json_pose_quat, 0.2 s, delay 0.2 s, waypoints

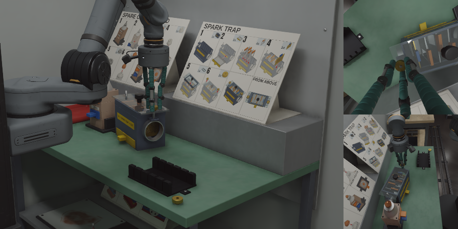R 526 33 157, 0 0 -100, -15 99 0, 27. Camera -563 -1228 625, 65 70 -29, 73 -68 1
{"arm": {"position": [0.526, 0.033, 0.157], "rotation": [0.002, 0.073, -0.997, -0.002], "gripper": 0.027}}

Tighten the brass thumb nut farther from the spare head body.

{"arm": {"rotation": [0.004, -0.389, -0.921, 0.001], "gripper": 0.000}}
